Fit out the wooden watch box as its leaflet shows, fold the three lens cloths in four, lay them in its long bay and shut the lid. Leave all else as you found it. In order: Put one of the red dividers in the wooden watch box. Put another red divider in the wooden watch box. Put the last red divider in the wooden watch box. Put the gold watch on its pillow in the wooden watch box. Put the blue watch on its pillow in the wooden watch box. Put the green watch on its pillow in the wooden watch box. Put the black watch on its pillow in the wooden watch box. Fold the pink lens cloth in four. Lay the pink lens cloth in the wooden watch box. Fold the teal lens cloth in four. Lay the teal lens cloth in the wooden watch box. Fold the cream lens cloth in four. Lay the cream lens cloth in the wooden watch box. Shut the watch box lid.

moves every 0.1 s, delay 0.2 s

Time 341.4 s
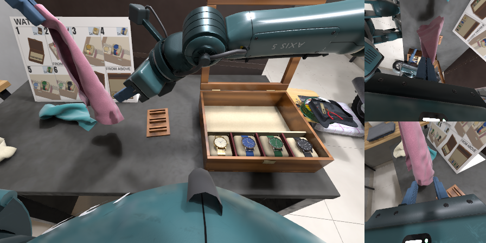C548 R466554322422559522528501596040e583514302 L440519325538592501498499600001e380517280 E506549

R498509499501499504500 L497495500500501507500e506488502
R499504500 L498497500e504493501
L499500500500500501500
hold
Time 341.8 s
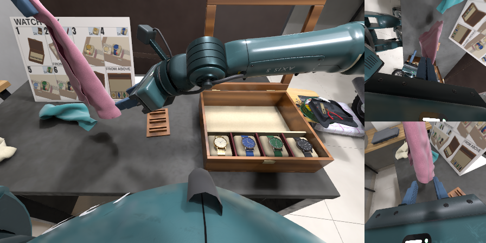C548 R465559322418553522526500597040e584521303 L438517325526597500500500600001e384510281 E506549

R500500500 L500500500
hold
hold
hold
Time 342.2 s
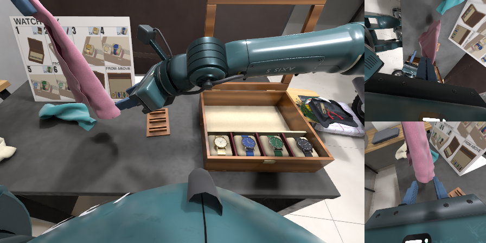C548 R466559322418553522526500597040e584521303 L438517325526597500500500600001e384509281 E506549

hold
hold
hold
hold
